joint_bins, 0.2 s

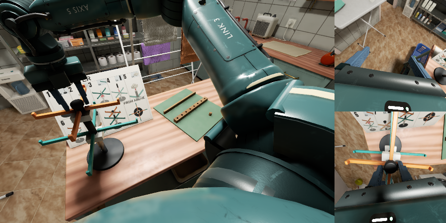R joints 119 18 -114 82 -60 81 64, 500 -74 293, 0 0 -100, -15 -99 0, 42. L joints 58 122 -53 138 -108 44 47, 375 444 327, 76 14 -63, 18 -98 0, 110. Torso joints 471. Base. Head -43 44. Camera 89 -57 553, 53 -50 -69, -69 -73 0

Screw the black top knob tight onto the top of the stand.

120 131 140 128 119 135 53 98 128 128 128 128 128 128 128 255 128 128 128 128 128 128
